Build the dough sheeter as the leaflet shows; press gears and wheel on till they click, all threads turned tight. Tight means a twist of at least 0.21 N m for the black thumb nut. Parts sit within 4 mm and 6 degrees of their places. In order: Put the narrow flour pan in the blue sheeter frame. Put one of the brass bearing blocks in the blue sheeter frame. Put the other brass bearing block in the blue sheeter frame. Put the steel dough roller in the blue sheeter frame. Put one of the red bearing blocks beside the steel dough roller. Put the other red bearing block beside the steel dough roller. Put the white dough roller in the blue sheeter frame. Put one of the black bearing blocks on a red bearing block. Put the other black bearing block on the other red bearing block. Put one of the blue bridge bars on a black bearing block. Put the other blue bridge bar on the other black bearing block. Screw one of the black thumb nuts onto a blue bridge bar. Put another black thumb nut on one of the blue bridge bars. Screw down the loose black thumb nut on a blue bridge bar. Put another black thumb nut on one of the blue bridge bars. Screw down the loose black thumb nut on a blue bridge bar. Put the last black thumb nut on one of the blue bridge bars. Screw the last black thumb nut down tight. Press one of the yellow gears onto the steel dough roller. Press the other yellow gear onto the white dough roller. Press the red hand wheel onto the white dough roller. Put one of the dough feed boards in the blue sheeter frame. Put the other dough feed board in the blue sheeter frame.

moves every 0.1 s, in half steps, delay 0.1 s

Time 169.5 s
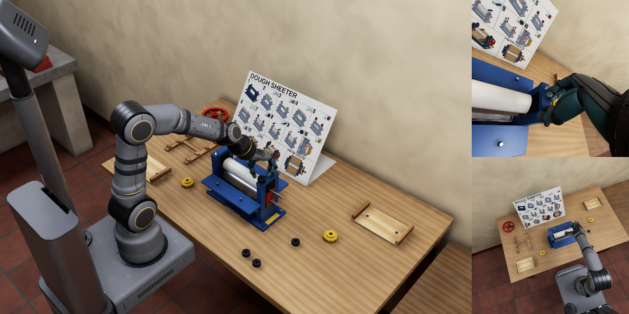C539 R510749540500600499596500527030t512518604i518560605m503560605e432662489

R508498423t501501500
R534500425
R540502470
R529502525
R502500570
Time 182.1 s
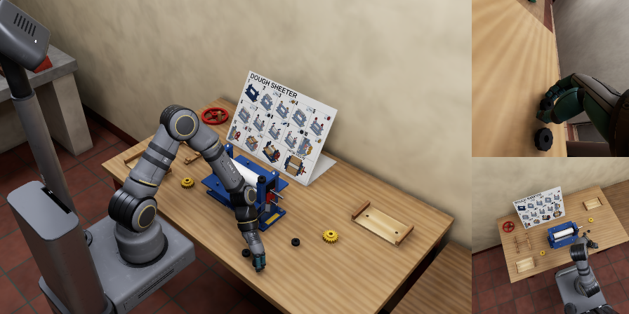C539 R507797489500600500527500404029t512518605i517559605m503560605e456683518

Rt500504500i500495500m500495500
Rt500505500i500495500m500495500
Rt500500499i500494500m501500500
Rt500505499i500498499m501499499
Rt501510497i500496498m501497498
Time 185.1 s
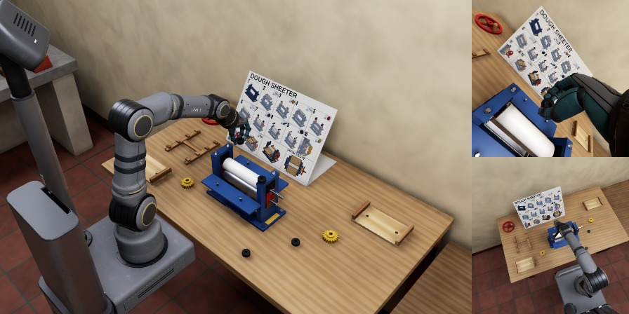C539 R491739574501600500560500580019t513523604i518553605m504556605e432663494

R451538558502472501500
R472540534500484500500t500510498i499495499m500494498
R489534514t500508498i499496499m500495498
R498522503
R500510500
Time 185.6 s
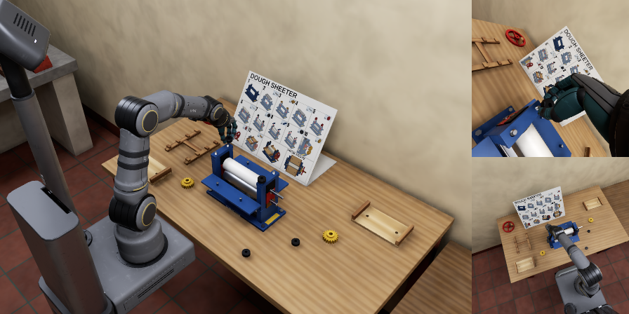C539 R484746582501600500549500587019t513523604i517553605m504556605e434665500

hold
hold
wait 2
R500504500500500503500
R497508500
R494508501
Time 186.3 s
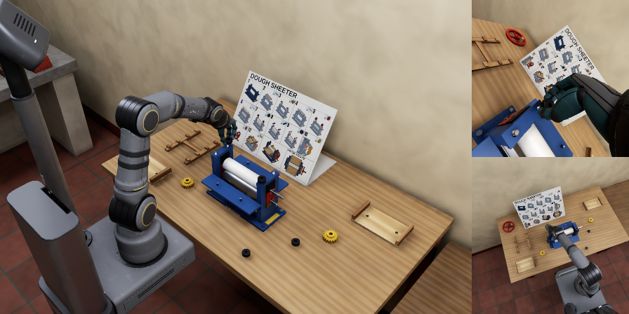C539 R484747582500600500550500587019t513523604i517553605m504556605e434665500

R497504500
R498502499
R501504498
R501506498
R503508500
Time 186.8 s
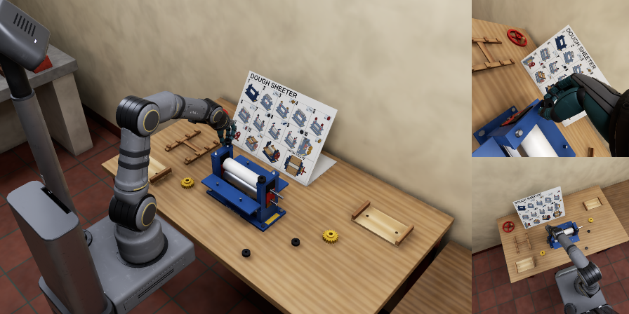C539 R483748582499600500549500587019t513523604i517553605m504556605e434665500

R502506501
R501506498
R501506498t500511497i500495498
Rt500512497i500494498m500494498
R503500500t500513496
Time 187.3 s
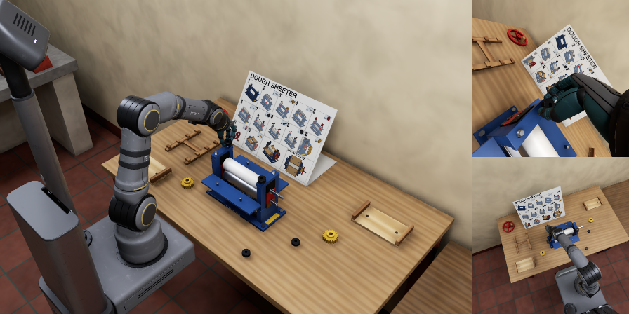C539 R483749582500600500549500587019t513523604i517553605m504556605e434665501

hold
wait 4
R502500501499528502500
R502502501499554502500
R502502501499582502500
R504502501500596500500
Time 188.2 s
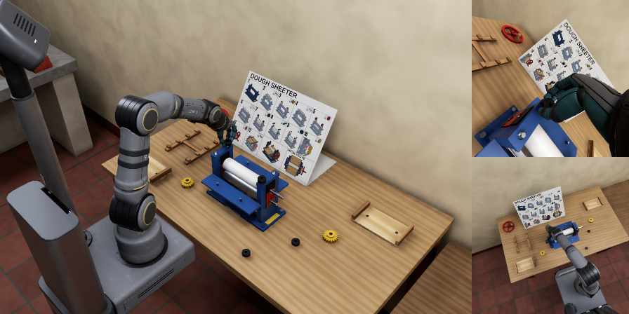C539 R483749582498600500564501577018t512524604i518553605m503556605e430665503

R506500502501604498500
R507500500500608497500
R506500499500592497500t500506499i500497499m500496499
R504500498500558497500t500501500i499500500m500500501
Rt500499500i500501500m500501500
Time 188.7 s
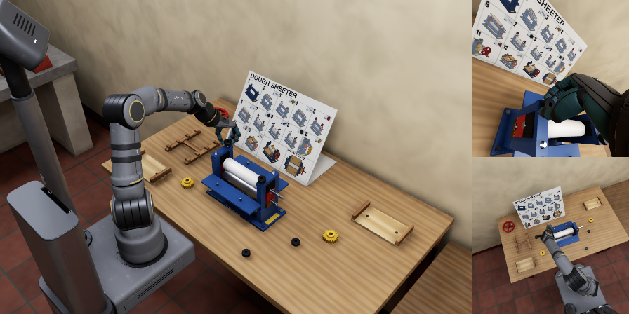C539 R484749582499600501598501518019t512523604i518553605m503557605e421670515

R501500498t500499500i500502500m500502500
R501500498t500498500i500502500m500502500
Rt500498500i500503500m500503500
hold
Rm500500499
Rt500499500i500502500m500499500
Ri500502500
R504498511t501499500i500502500
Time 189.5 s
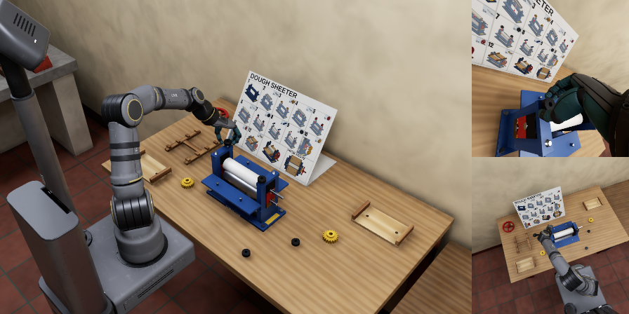C539 R484749582500600501599500512027t512520604i518558605m503560605e420671515

R510494530499498502500t501499500
R503494535499494502500i500501500
R486494522500490500500
R476496482500488500500
R487496435501488498500
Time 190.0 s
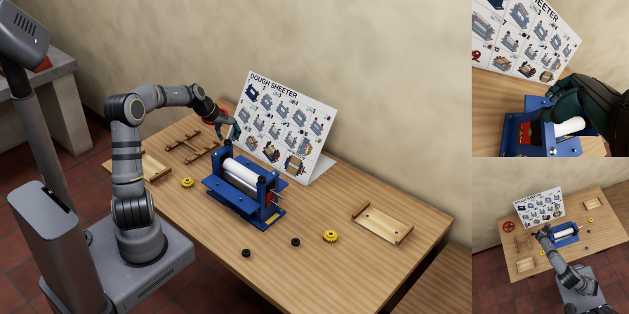C539 R483748586499600500599500517028t513519604i518560605m503560605e421672517

R512498418500488500500
R535502434500488500500m500497499
R537502485499488502500
R519502547500488500500
R492502577500488500500
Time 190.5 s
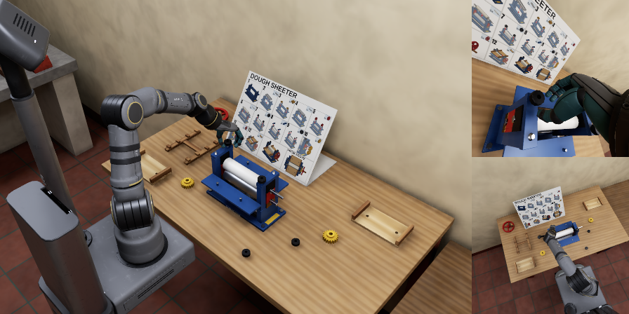C539 R487748579500600500597500525029t513519604i518560605m504560605e423668510

R465500569500488500500
R463500525500488500500
R479500464500486500500
R509500426500486500500
R537500425500486500500
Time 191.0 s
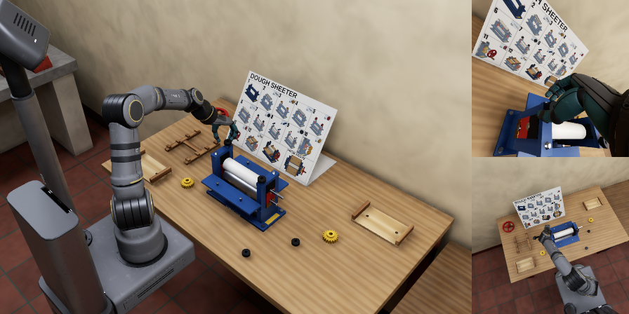C539 R482748582500600500594500535031t513519604i518560605m504564606e422667509

R542500461499488502500
R528500519500488500500
R498500562500488500500
R465500576500488500500
R455500543502488501500
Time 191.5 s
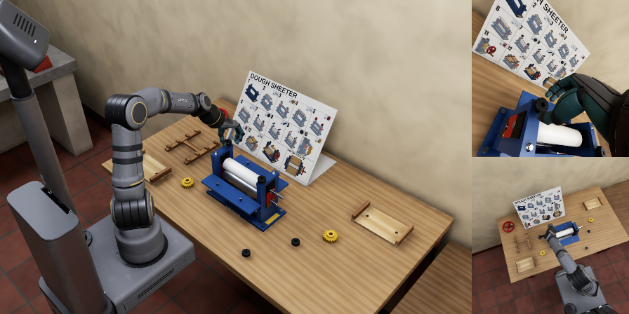C539 R485748584500600500590500543033t510514604i518560605m504560605e424668510

R467500490500488500500t504505500
R501500443500488500500t501502500
R538498423500488500500
R551502446500488500500
R543502493499488502500t500499500m499496499
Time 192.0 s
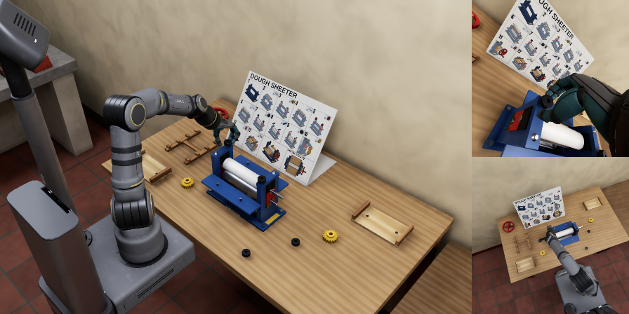C539 R486749577500600500586500551030t513519604i518562605m504561605e426665504

R509500544500488500500
R469500574500488500500
R450500555500488500500
R452498514502488501500t504505500
R487500465500488500500
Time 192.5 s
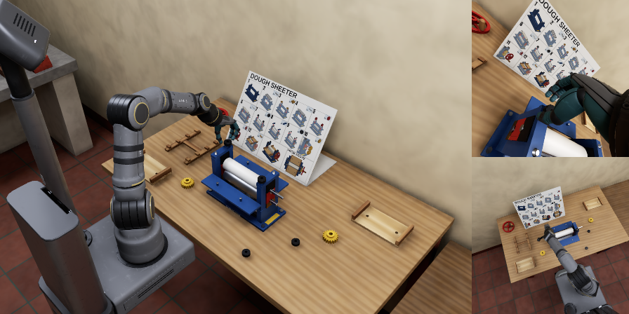C539 R481749586500600500581500558030t512517604i518560605m503560605e426667508

R530498430502488501500
R553500440500486500500
R558502474500488500500
R524500521500488500500
R480500560500488500500
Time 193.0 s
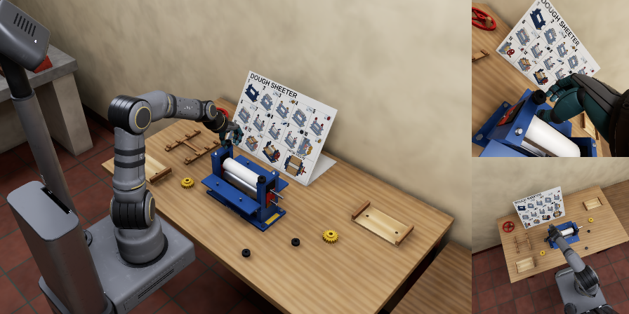C539 R488749579500600500575500566029t513519604i518560605m503560605e430665503

R448500558500488500500
R440500530500486500500t503501500
R470500487500488500500t504505500
R517500445502488501500t501502500
R553498440502488501500t500501500
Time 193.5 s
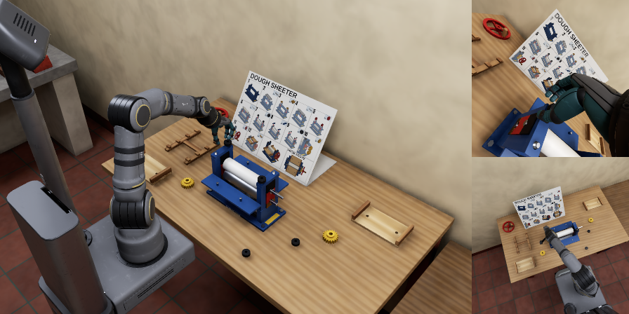C539 R481749582500600500569500572030t513519605i518560605m503562606e429665502

R569500462500488500500m500498500
R544500501500488500500
R496500545500488500500
R453502555500488500500
R431500538500488500500
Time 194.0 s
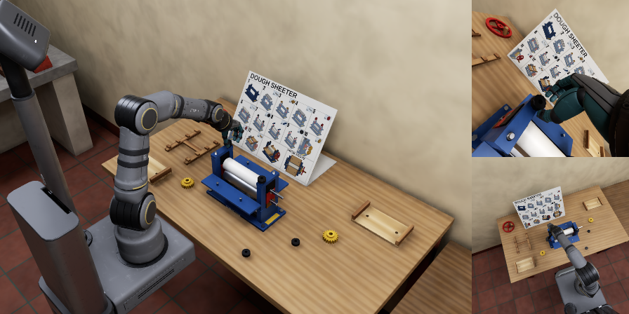C539 R486749583500600500562500578033t508515605i518560605m503560606e432666503

R449500504500486500500t505504500
R496500462500488500500
R544500446500488500500
R573498457502488501500
R559500485499488502500m500496499
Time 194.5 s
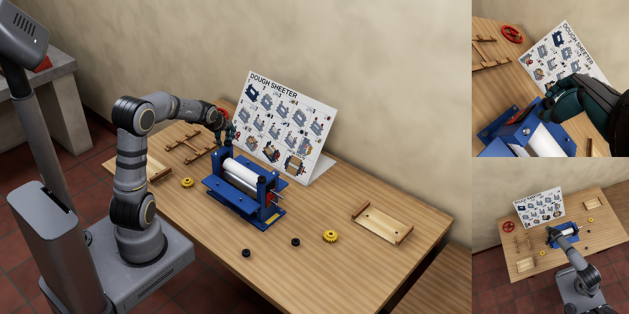C539 R485749579500600500555500584032t513518605i518563605m503562606e433664499

R514500518499488502500m500498499
R479500534500490500500
R471500528500492500500
hold
hold
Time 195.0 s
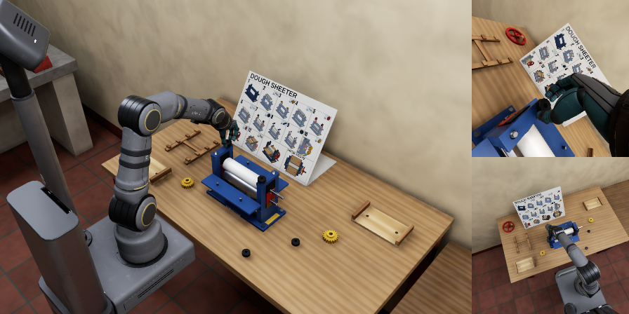C539 R485749582500600500549500587031t512516605i518560605m503560605e435665501

hold
Rt501504499
R498500503t502504499
R483500515500502500500t502505499
R466500525
R462500511
R476500482t501503500
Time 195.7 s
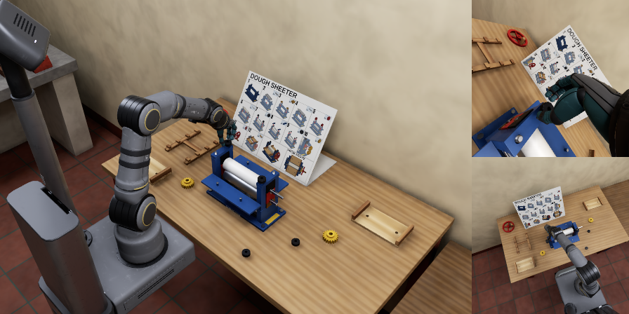C539 R481749585500600500549500587028t513519604i518560605m503560605e433665502

R520500455t500499500
R561498446
R573500470
R558500499
R505502534e501510531
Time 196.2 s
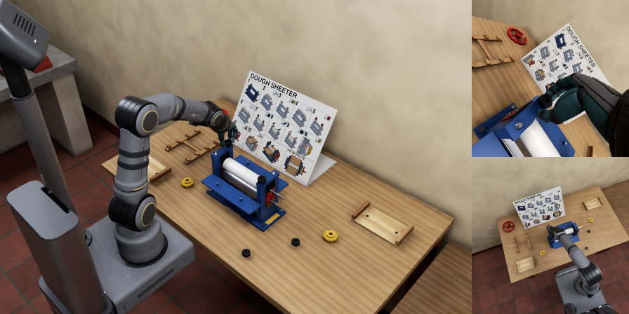C539 R487749579500600500549500587030t513519604i518562605m503561605e436665500

R456500552
R429500537
R436498509
R486500472t504506500
R537500448t501502500
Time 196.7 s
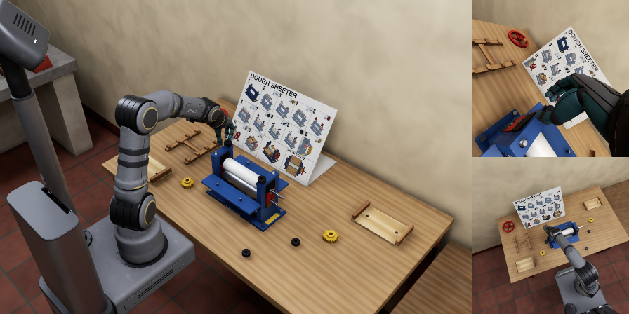C539 R479749584500600500549500587030t513518604i518560605m503560605e432665501

R570500458
R573502483
R530500520
R478500549
R435500546
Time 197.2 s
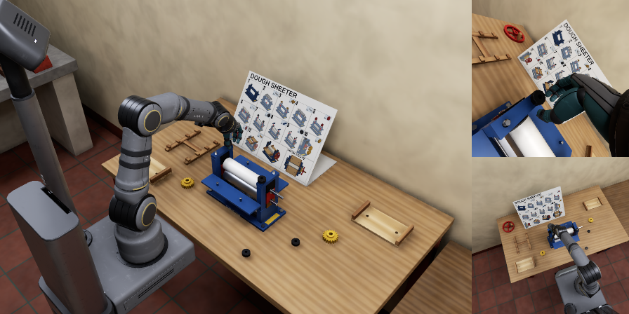C539 R489749581499600500549500587029t513519604i518560605m503560605e435666503

R427498523t502501500
R462500487
R514500455t502503500
R560500450
R577500468
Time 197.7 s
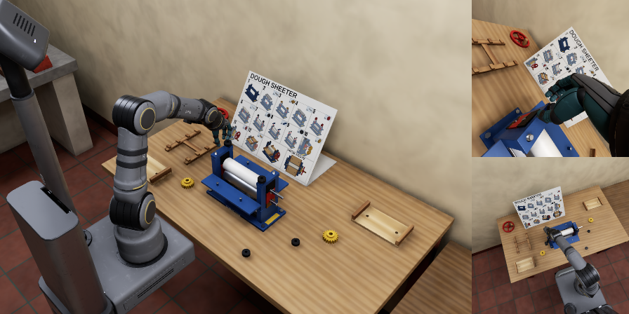C539 R481749581500600500549500587031t513519604i518560605m504563606e433664500

R549500505
R503500535
R450500550
R427500537
R445500503
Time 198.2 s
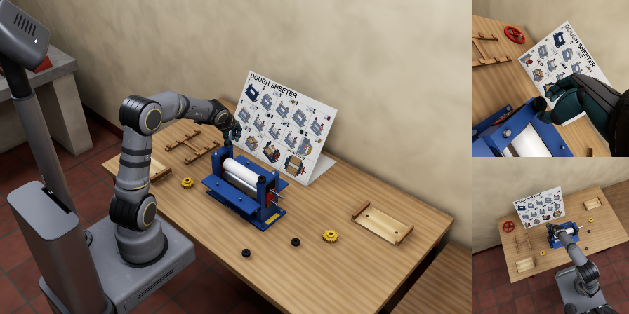C539 R485749583500600499549501587034t508514604i518560605m503560605e433666503

R486500469t504505500
R543500450t501501500
R574498456
R566500490
R530500523
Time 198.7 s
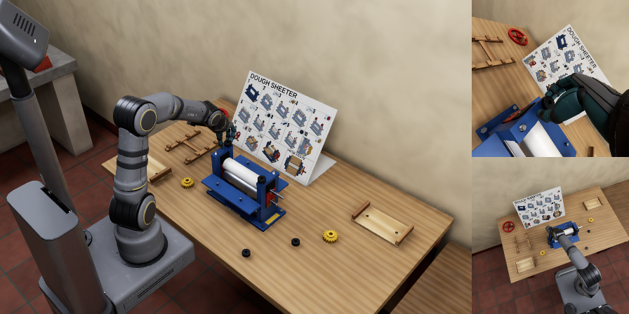C539 R486749579500600500549500587031t513519604i518562605m503561605e435665500

R472500547
R432500546
R432500516
R461500485t505506500
R521500456
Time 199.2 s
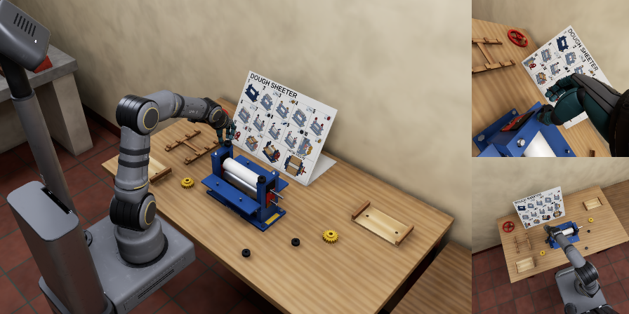C539 R480749585500600500549500587031t512517605i518560605m503560605e432665502

R564500448t500501500
R572500474
R551502506
R495500539
R448500551
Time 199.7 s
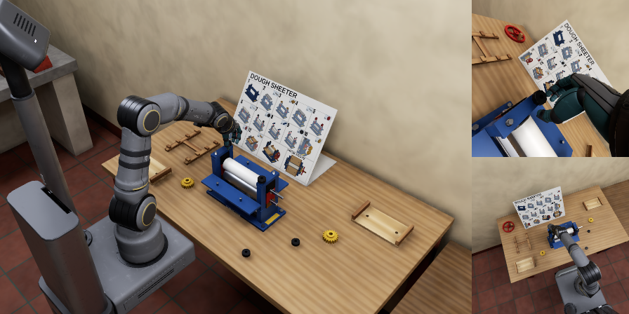C539 R489749580499600500549500587029t513519605i518560605m503560605e435666503

R430498530
R440500502t506504500
R493500467t505505500
R546500447
R575498461t500501500e518502499
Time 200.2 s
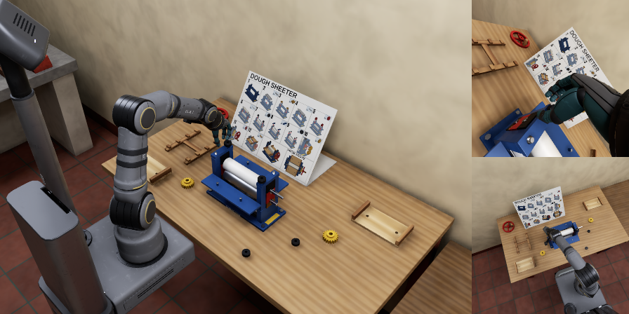C539 R480749582500600500549500587030t513518605i518560605m503561605e432665500

R568500489500500500500
R521500526
R467500550
R433500542
R428500518
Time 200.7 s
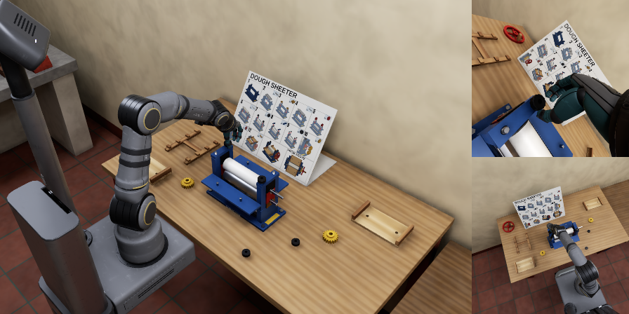C539 R486749583500600500549500587033t505515604i518560605m503560605e433666504

R467500485t510506500
R521500453
R566498452t501501500
R575500471
R536500499
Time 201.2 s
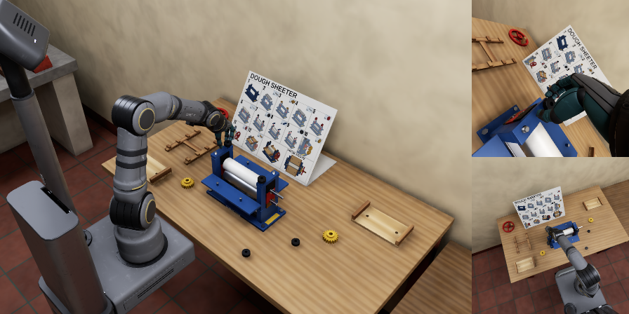C539 R485749579500600500549500587031t514519604i518563605m504562606e433665501

R485500519
R463498522
hold
R493500502
hold
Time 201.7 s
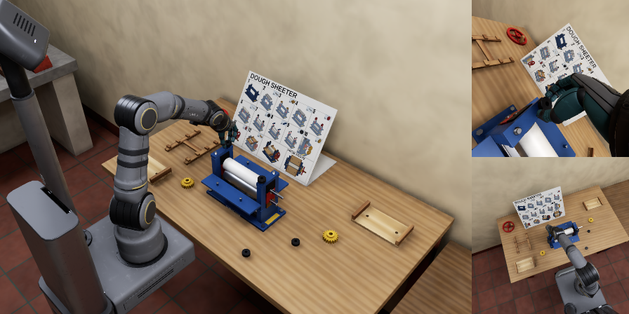C539 R484749581500600500549500587029t513519605i518560605m503560605e433665502

R502500501
hold
R503500500t500505500i500496500m500495500
hold
R505502496t500505500i500496500
R504502498t499500500i500496500m500499500
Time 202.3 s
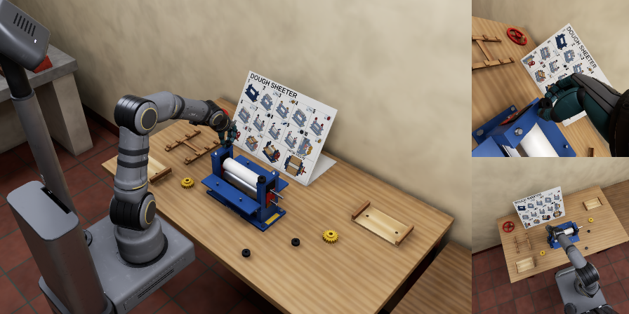C539 R484750581500600500549500587023t513521605i518557605m503557605e433665502

Rt500505499i500498500m500498500
Rt501515495i499492497m500495498
R501502498500512500500t502525491i499486495m500492497
R501502498500530500500t502527489i499484494m500491496
R501502498500548500500t502526490
R503502500500558500500m501491497
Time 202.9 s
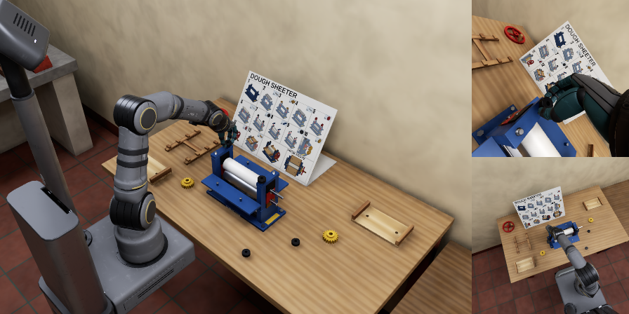C539 R484750581500600500557500582019t512524604i518556605m503555605e430665503

R503502500500562500500
R503500500500564500500t506525490
R504500498500564500500
R504500498500564500500e436530552
R504500498498564499500
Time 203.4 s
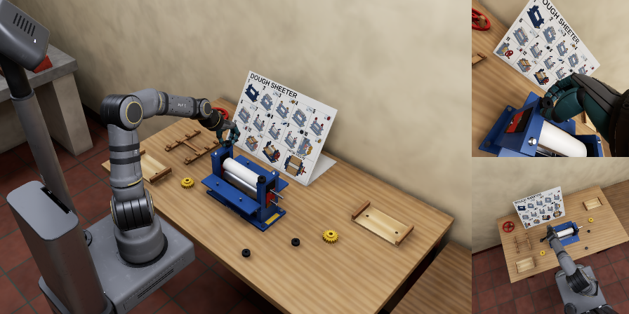C539 R484750581500600500587500550019t510524604i518556605m504556605e419669511

R501500498498564499500
R501500498500554500500
R502500497500534500500t508525490
R502500497
hold
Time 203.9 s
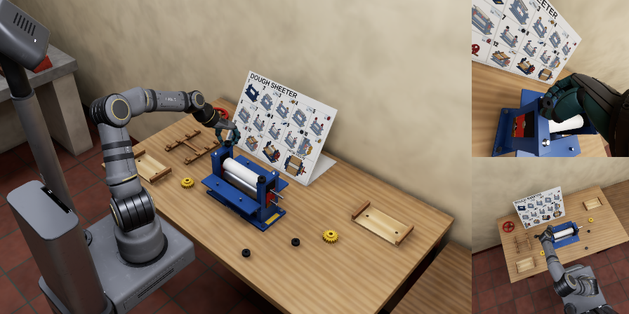C539 R484750581500600500599500516019t510524604i518555605m504556605e411675519

hold
R502500497500524500500
R502500497500548500500t509525490i499484494
R501500498500568500500
R501500498499574502500
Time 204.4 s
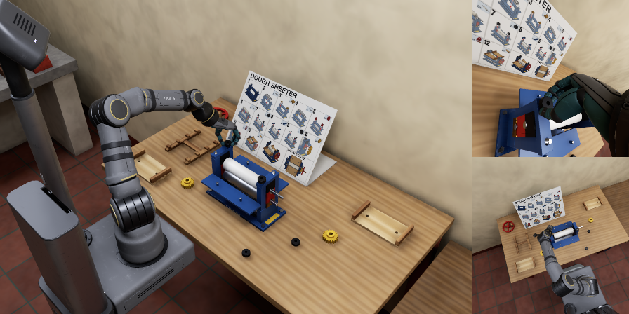C539 R484750581500600500600500500019t511524604i519555605m504555605e409679524

R501500498499574502500
R501500498502570501500
R500500497500550500500
R500500497500528500500t511525490m500491496
hold
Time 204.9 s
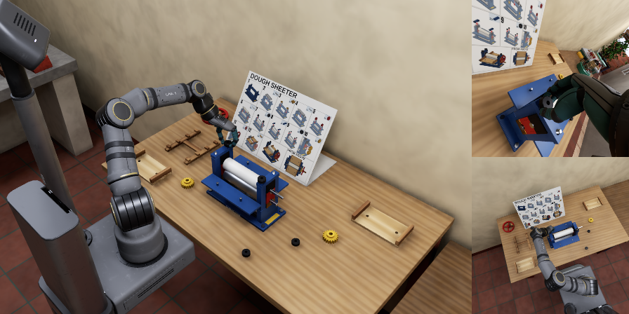C539 R484750581500600500589500455019t510524604i519555605m504555605e410688532

hold
hold
R501500498502524501500
R501500498502548501500
R501500498500566500500t512525490i497483494
